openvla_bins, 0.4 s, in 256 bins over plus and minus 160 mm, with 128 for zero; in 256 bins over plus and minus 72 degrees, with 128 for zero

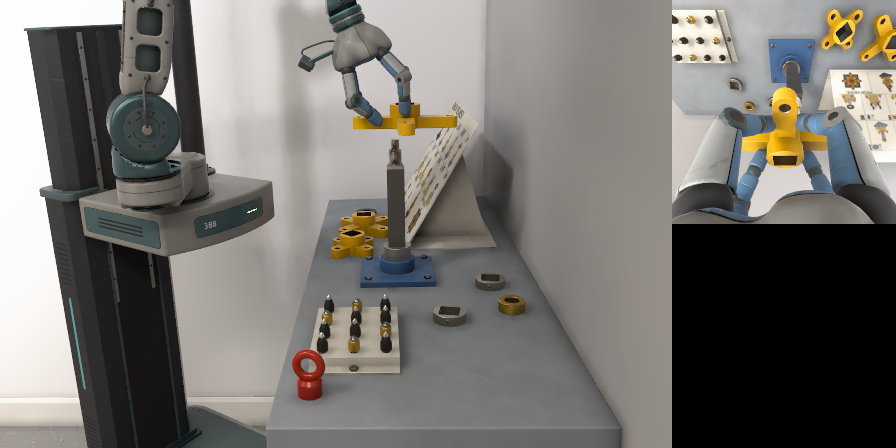R 90 -200 1221, 41 88 24, 69 -47 56, 56, tips 0 -27 156, 30 0 157, 0 48 157, -44 0 157. Base. Camera 482, -4 -96 -29

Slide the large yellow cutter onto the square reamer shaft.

116 133 144 128 128 128 65 128 128 128 128 128 128 128 128 128 128 128 128 128 128 128
